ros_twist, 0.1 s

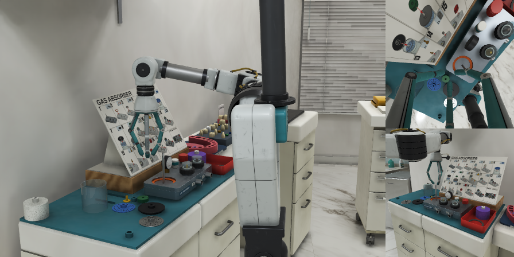R 439 -516 161, 0 1 -100, -98 22 0, 29, tips 0 -21 199, 18 11 199, -18 10 199. Base. Camera -52 1100 665, 19 -95 -24, -98 -20 -1

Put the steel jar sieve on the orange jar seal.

twist: {linear: {x: -0.024, y: 0.217, z: -0.078}, angular: {x: 0.00, y: 0.00, z: 0.00}}
gripper: {position: 0.030}
thumb: {thumb_x: 0.000, thumb_y: 0.000, thumb_z: 0.000}
index: {index_x: 0.000, index_y: 0.000, index_z: 0.000}
middle: {middle_x: 0.000, middle_y: 0.000, middle_z: 0.000}
cmd_vel: {linear: {x: 0.000, y: 0.000}, angular: {z: 0.00}}
